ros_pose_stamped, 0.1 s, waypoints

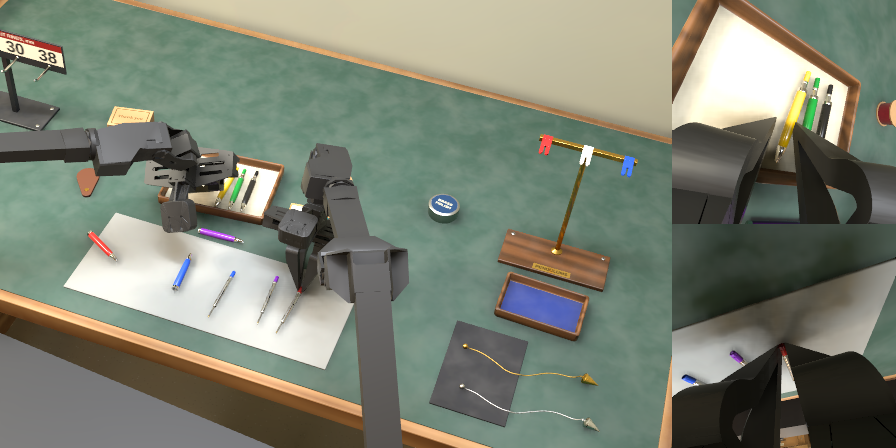R 462 -181 15, -44 -2 -90, 4 -100 0, 5. L 584 32 20, 52 -16 -84, 22 -92 32, 17. Camera -502 -581 1220, 66 24 -72, 40 -91 6
right_pose: {position: {x: 0.4619, y: -0.1810, z: 0.0154}, orientation: {x: 0.974, y: 0.019, z: -0.225, w: 0.005}}
right_gripper: {position: 0.0047}
left_pose: {position: {x: 0.5841, y: 0.0316, z: 0.0203}, orientation: {x: 0.946, y: 0.153, z: 0.254, w: 0.128}}
left_gripper: {position: 0.0174}

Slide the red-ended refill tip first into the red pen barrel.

right_pose: {position: {x: 0.4579, y: -0.1800, z: 0.0286}, orientation: {x: 0.974, y: 0.012, z: -0.226, w: 0.005}}
right_gripper: {position: 0.0006}
left_pose: {position: {x: 0.5591, y: 0.0465, z: 0.0372}, orientation: {x: 0.942, y: 0.216, z: 0.240, w: 0.093}}
left_gripper: {position: 0.0265}
